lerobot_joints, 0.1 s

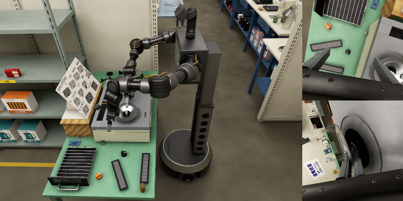R joints 81 -3 -113 78 -6 2 -7, 509 243 1057, 5 86 -50, -2 -50 -86, 8. L joints 120 56 -127 87 -67 10 120, 577 506 1166, 24 0 -97, 0 -100 0, 110. Torso joints 887. Base. Camera 302 1419 2120, 2 -76 -65, -100 0 -4
{"right_j1.pos": 80.7, "right_j2.pos": -3.4, "right_j3.pos": -113.4, "right_j4.pos": 77.6, "right_j5.pos": -6.3, "right_j6.pos": 2.0, "right_j7.pos": -6.6, "right_grip.pos": 7, "left_j1.pos": 120.1, "left_j2.pos": 56.4, "left_j3.pos": -126.8, "left_j4.pos": 87.3, "left_j5.pos": -67.0, "left_j6.pos": 9.8, "left_j7.pos": 120.1, "left_grip.pos": 100, "t1.pos": 886.8, "forward.pos": 0.0, "left.pos": 0.0, "turn_left.pos": 0.0}

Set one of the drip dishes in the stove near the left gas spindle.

{"right_j1.pos": 80.3, "right_j2.pos": -3.4, "right_j3.pos": -113.5, "right_j4.pos": 77.3, "right_j5.pos": -6.0, "right_j6.pos": 2.2, "right_j7.pos": -6.9, "right_grip.pos": 0, "left_j1.pos": 120.1, "left_j2.pos": 56.4, "left_j3.pos": -126.8, "left_j4.pos": 87.3, "left_j5.pos": -67.0, "left_j6.pos": 9.8, "left_j7.pos": 120.1, "left_grip.pos": 100, "t1.pos": 886.8, "forward.pos": 0.0, "left.pos": 0.0, "turn_left.pos": 0.0}
